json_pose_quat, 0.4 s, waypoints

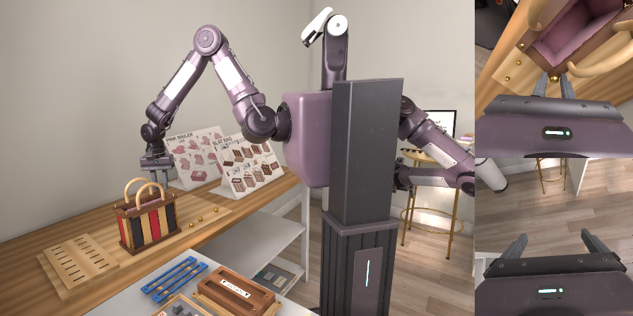R 323 -478 -6, 40 -55 -73, -81 -59 0, 110. L 262 562 169, 0 0 -100, 19 98 0, 26. Base. Camera -743 419 542, 95 -14 -27, -16 -98 -6
{"right": {"position": [0.323, -0.478, -0.006], "rotation": [0.167, 0.829, -0.422, 0.328], "gripper": 0.110}, "left": {"position": [0.262, 0.562, 0.169], "rotation": [0.001, -0.097, -0.995, 0.001], "gripper": 0.026}, "base": [0.000, 0.000, 0.000]}

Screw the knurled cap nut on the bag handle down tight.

{"right": {"position": [0.322, -0.478, -0.006]}, "left": {"position": [0.262, 0.563, 0.170], "rotation": [0.001, -0.098, -0.995, 0.001], "gripper": 0.000}}
